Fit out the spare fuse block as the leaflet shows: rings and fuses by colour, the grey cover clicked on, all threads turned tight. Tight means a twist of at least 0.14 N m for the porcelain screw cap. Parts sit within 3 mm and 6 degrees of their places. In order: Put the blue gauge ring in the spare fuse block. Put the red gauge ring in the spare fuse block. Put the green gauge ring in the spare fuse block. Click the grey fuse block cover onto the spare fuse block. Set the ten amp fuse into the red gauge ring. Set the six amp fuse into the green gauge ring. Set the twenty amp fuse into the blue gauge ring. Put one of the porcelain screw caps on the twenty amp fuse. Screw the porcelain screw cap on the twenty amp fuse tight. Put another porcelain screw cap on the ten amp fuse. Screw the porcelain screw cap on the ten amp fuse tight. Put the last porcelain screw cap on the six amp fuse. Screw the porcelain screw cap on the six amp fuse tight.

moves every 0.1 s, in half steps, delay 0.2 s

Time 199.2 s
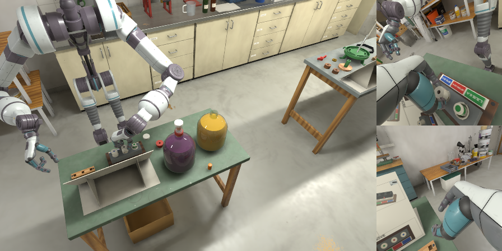C547 R325755417563575481470500404024t521527653i522589655m508554593e209720526 L406772458500600499599500485016t521469652i523420654m509445579e477713555

L502498500503594497500
L502498500503566497500
L502498500503536497500
hold
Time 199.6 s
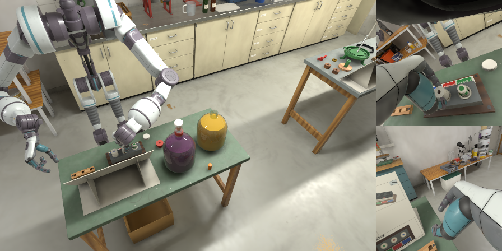C547 R325755417563575481470500404024t521527653i522589655m508554593e209720526 L406772459499600500562500421016t522469653i523420654m509445579e468707533

hold
L502498500500500498500t500488498i502514496
Lt500495499i501506498
Lt501500500i500499500
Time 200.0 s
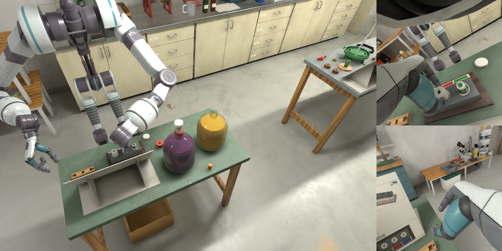C547 R325755417563575481470500404024t521527653i522589655m508554593e209720526 L406772459500600501557501418016t522469653i523420654m509445579e467706531

Lt500501500
L500500500500496500500
L500500500500492500500t500501500i500501500
L500500500500480500500t500502500i500499500
L500500500500464500500t501504500i500498500e516506525
